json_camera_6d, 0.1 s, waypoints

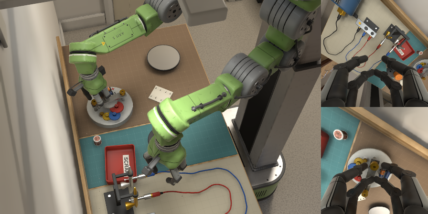R -215 -30 1537, 6 51 86, -69 -61 40, 30, tips 18 -23 146, 18 23 146, -18 4 145, -18 -7 145. L 15 166 1185, -1 55 83, -78 -53 34, 30, tips 19 23 146, 18 -23 146, -18 -5 145, -18 5 145. Base. Camera 1347, 1 -56 -83
{"right": {"position": [-0.215, -0.030, 1.537], "rotation": [-0.725, 0.613, -0.314, -0.686, -0.607, 0.401], "gripper": 0.030, "thumb": [0.018, -0.023, 0.146], "index": [0.018, 0.023, 0.146], "middle": [-0.018, 0.004, 0.145], "ring": [-0.018, -0.007, 0.145]}, "left": {"position": [0.015, 0.166, 1.185], "rotation": [-0.627, 0.648, -0.433, -0.779, -0.527, 0.340], "gripper": 0.030, "thumb": [0.019, 0.023, 0.146], "index": [0.018, -0.023, 0.146], "middle": [-0.018, -0.005, 0.145], "ring": [-0.018, 0.005, 0.145]}, "base": [0.000, 0.000, 0.000]}

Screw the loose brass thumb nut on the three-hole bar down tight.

{"right": {"position": [-0.221, -0.034, 1.539], "rotation": [-0.384, 0.811, -0.441, -0.923, -0.324, 0.209], "gripper": 0.030, "thumb": [0.018, -0.023, 0.146], "index": [0.018, 0.024, 0.146], "middle": [-0.018, -0.012, 0.137], "ring": [-0.018, 0.009, 0.138]}, "left": {"position": [0.016, 0.166, 1.184], "rotation": [-0.628, 0.648, -0.430, -0.778, -0.528, 0.339], "gripper": 0.031, "thumb": [0.019, 0.023, 0.146], "index": [0.018, -0.023, 0.146], "middle": [-0.018, 0.021, 0.130], "ring": [-0.018, -0.021, 0.130]}, "base": [0.000, 0.000, -0.001]}
